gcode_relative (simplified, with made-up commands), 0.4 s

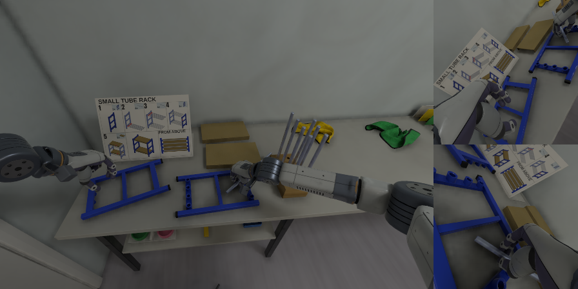R 592 -93 19, 15 -1 -99, 74 66 10, 4, tips 16 36 124, 25 55 126, 9 56 124, -10 40 61, -21 39 55. L 459 340 202, 0 1 -100, -94 34 0, 34, tips 15 -22 125, 24 -71 126, 6 -71 125, -10 -40 66, -21 -39 60. Base. Camera 134 0 634, 75 0 -66, 0 -100 0

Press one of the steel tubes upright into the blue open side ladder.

T1 G91 G1 X-0.2 Y-0.1 Z20.4 A0.0 B0.0 C0.0 S0.0
T1 M100 (ring) 0.1 0.9 -2.7
T1 M100 (little) -0.2 1.1 -2.0
T2 G91 G1 X0.0 Y0.0 Z0.0 A0.0 B0.0 C0.0 S34.1
